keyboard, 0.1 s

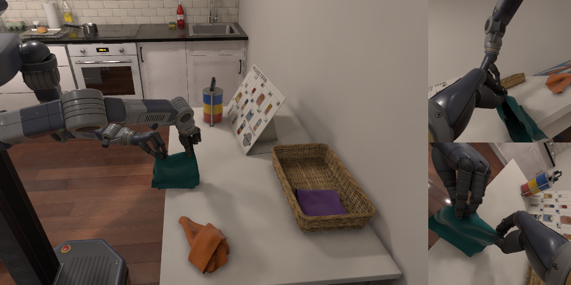R -88 650 899, 19 97 -16, -8 18 98, 0, tips 17 42 122, 23 57 125, 6 56 124, -10 43 56, -22 42 51. L -193 654 892, 69 58 -44, -64 77 3, 0, tips 16 -39 125, 26 -48 125, 8 -50 127, -10 -43 56, -22 -42 51. Base. Camera 1604, 0 55 83, 100 0 0

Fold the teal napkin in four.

R> f4 w4 L> f4 w4 k1
